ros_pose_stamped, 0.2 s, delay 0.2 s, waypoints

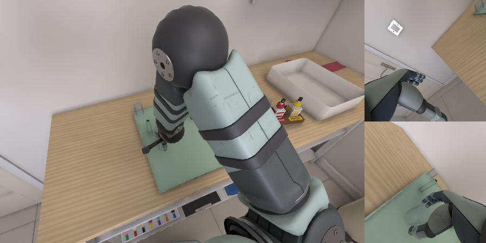R 483 -185 50, 1 0 -100, 98 -18 1, 56, tips 12 5 104, 20 74 105, 5 73 105, -9 34 55. L 457 327 203, 0 0 -100, -100 0 0, 81, tips 13 10 103, 18 -89 104, 3 -89 105, -11 -90 102. Base. Head -33 48. Camera 120 -42 600, 56 -36 -75, -54 -84 0
right_pose: {position: {x: 0.4827, y: -0.1845, z: 0.0498}, orientation: {x: 0.768, y: 0.641, z: 0.003, w: 0.002}}
right_gripper: {position: 0.0558}
right_thumb: {thumb_x: 0.0122, thumb_y: 0.0052, thumb_z: 0.1044}
right_index: {index_x: 0.0204, index_y: 0.0737, index_z: 0.1054}
right_middle: {middle_x: 0.0051, middle_y: 0.0733, middle_z: 0.1055}
right_ring: {ring_x: -0.0087, ring_y: 0.0338, ring_z: 0.0552}
left_pose: {position: {x: 0.4569, y: 0.3267, z: 0.2035}, orientation: {x: 0.707, y: -0.707, z: 0.000, w: 0.001}}
left_gripper: {position: 0.0806}
left_thumb: {thumb_x: 0.0126, thumb_y: 0.0103, thumb_z: 0.1033}
left_index: {index_x: 0.0177, index_y: -0.0890, index_z: 0.1043}
left_middle: {middle_x: 0.0034, middle_y: -0.0895, middle_z: 0.1053}
left_ring: {ring_x: -0.0106, ring_y: -0.0901, ring_z: 0.1021}
base: {forward: 0.0000, left: 0.0000, turn_left: 0.000}
head: {pan: -0.574, tilt: 0.845}

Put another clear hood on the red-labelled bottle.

right_pose: {position: {x: 0.4843, y: -0.1856, z: 0.0498}, orientation: {x: 0.771, y: 0.637, z: 0.000, w: 0.002}}
right_gripper: {position: 0.0566}
right_thumb: {thumb_x: 0.0124, thumb_y: 0.0049, thumb_z: 0.1043}
right_index: {index_x: 0.0204, index_y: 0.0739, index_z: 0.1054}
right_middle: {middle_x: 0.0051, middle_y: 0.0727, middle_z: 0.1055}
right_ring: {ring_x: -0.0087, ring_y: 0.0336, ring_z: 0.0554}
left_pose: {position: {x: 0.4569, y: 0.3268, z: 0.2035}, orientation: {x: 0.707, y: -0.707, z: 0.000, w: 0.000}}
base: {forward: 0.0000, left: 0.0001, turn_left: 0.000}
head: {pan: -0.571, tilt: 0.845}
